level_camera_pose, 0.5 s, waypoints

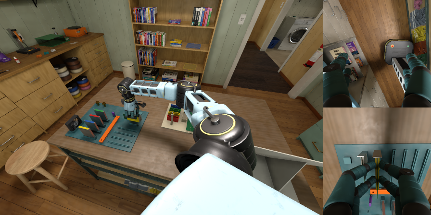R -172 565 508, -1 100 1, -25 1 -97, 1, tips 19 -8 130, 19 9 131, -19 9 131, -19 -8 130. L -407 430 -233, 0 100 0, 58 0 82, 112, tips 19 66 131, 19 -66 131, -19 -66 131, -19 66 131. Base. Head -55 44. Camera 660, 0 70 72, 100 0 0
R457641377499600501475501403001t500500500i500500500m500500500r500500500 L398607192500600500558500582112t500500500i500500500m500500500r500500500 B500500500 E500500

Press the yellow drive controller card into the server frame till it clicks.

R501617383500600500474500403000t500522487i500465475m500466475r500533476
